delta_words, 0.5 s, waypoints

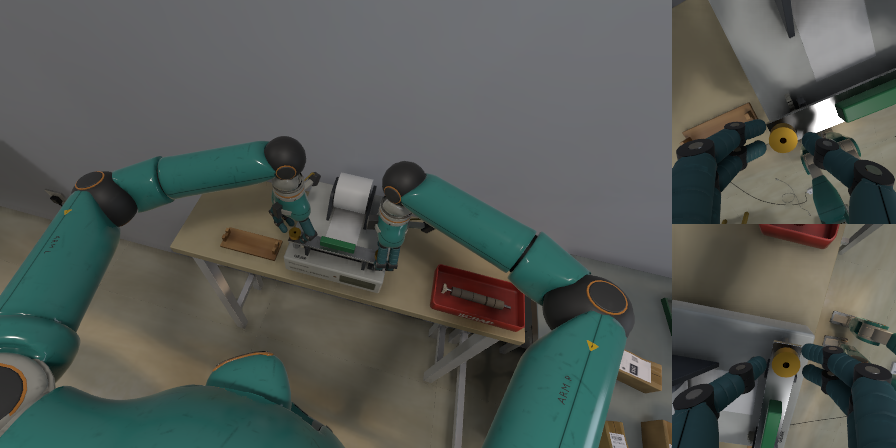R 128 671 368, 0 100 0, -2 0 -100, 34, tips 0 -26 145, 12 25 146, -12 25 147. L -66 671 418, 2 100 0, 74 -1 -67, 34, tips 0 26 146, 12 -25 147, -12 -25 147. Base. Camera 1586, 3 84 55, 100 -4 0

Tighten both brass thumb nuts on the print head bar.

R down 1 ccw 37 close 15t500509500i500493500m500491499 L right 1 down 2 ccw 37 close 18t500490500i500509500m500509500
